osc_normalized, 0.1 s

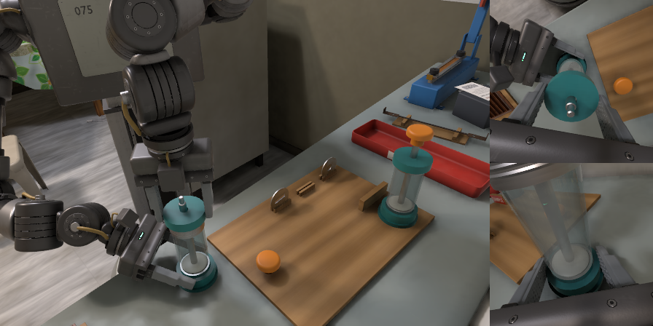R 561 25 28, 46 80 -39, 87 -50 0, 67. L 562 27 162, 0 0 -100, 27 96 0, 67. Camera 988 -2 544, -78 25 -58, 34 94 -5

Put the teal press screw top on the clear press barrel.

[0.000, 0.000, 0.000, 0.000, 0.000, 0.000, -0.09, -0.001, 0.001, -0.007, 0.000, 0.000, 0.000, -0.11]
